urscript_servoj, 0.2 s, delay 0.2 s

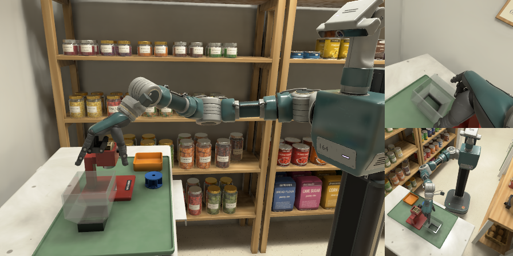R joints 80 35 -59 72 57 -67 37, 749 -155 171, 15 21 -97, 99 -3 14, 72, tips 15 -12 123, 15 106 124, 6 44 74, -9 40 66, -21 39 60. Torso joints 626. Base. Camera 776 532 470, -36 -88 -30, -93 38 2
servoj([1.3926, 0.6072, -1.0237, 1.2520, 1.0018, -1.1642, 0.6396])
rq_move(64)
set_thumb([0.015, -0.012, 0.123])
set_index([0.015, 0.106, 0.124])
set_middle([0.006, 0.044, 0.074])
set_ring([-0.009, 0.040, 0.066])
set_little([-0.021, 0.039, 0.060])
set_torso([0.626])
set_base([0.000, 0.000, 0.0000])

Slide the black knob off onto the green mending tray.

servoj([1.3477, 0.7956, -1.0294, 1.5091, 1.0614, -1.0855, 0.2623])
rq_move(75)
set_thumb([0.015, -0.009, 0.124])
set_index([0.015, 0.103, 0.125])
set_base([0.000, 0.000, -0.0001])
